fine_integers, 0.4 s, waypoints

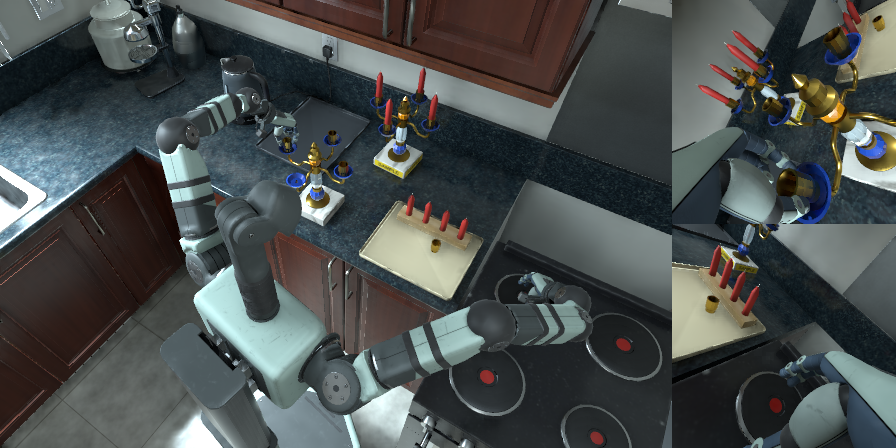R 580 -365 150, -11 23 -97, 90 44 0, 74, tips 12 -4 104, 20 83 105, 5 83 105, -8 34 55. L 514 424 248, 0 1 -100, -93 36 1, 13, tips 9 -21 105, 17 -56 106, 5 -38 58, -8 -35 52. Base. Camera -175 -429 1212, 45 43 -78, 68 -74 -1
57994,-36464,15049,-15483,-24676,-1976,7418,1247,-385,10439,2012,8303,10530,523,8282,10543,-820,3390,5535,51422,42447,24771,-17719,25876,192,1324,869,-2069,10475,1651,-5552,10569,544,-3753,5812,-844,-3487,5225,0,0,0

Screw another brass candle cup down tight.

58003,-36434,15050,-15480,-24670,-1983,7438,1241,-459,10464,2005,8241,10525,519,8301,10542,-821,3395,5494,51464,42519,24736,-17713,25882,195,0,411,-3631,10282,2087,-4168,10269,540,-3758,5787,-842,-3485,5190,-6,13,2
